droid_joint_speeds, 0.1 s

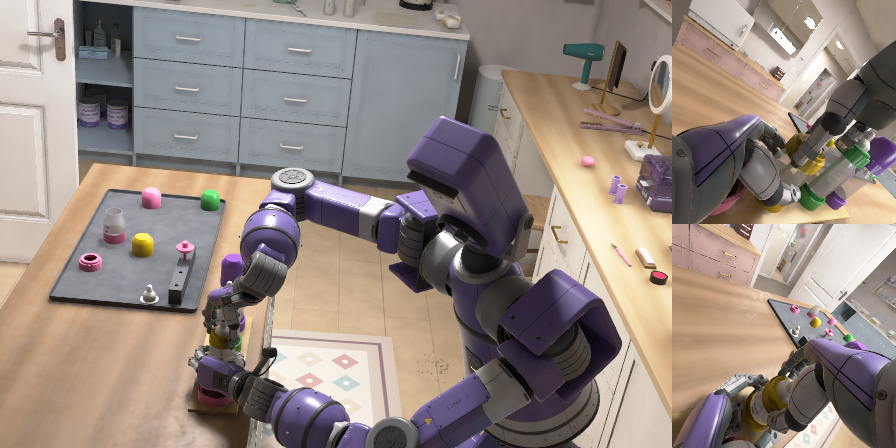R joints 112 67 -95 125 59 -112 136, 418 -343 104, 1 -1 -100, 16 -99 1, 50, tips 15 13 124, 24 77 125, 7 78 125, -10 42 57. L joints 78 -4 -83 66 106 -13 22, 420 -337 57, -48 -82 -31, -86 50 0, 49, tips 15 -15 124, 24 -79 125, 6 -79 125, -10 -42 56. Torso joints 436. Base. Camera 1054 1030 1155, -48 -75 -46, -86 49 10

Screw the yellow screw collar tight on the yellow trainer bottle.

[0.02, 0.28, -0.04, 0.28, -0.34, 0.37, -0.74, 0.46, -0.002, -0.021, 0.000, 0.000, 0.015, 0.000, 0.003, 0.013, 0.001, 0.000, 0.000, 0.000, 0.01, 0.00, -0.02, 0.01, -0.01, 0.01, 0.02, 0.65, 0.000, 0.000, 0.000, 0.000, 0.000, 0.000, 0.000, 0.000, 0.000, 0.000, 0.000, 0.000, 0.000, 0.000, 0.000, 0.00]
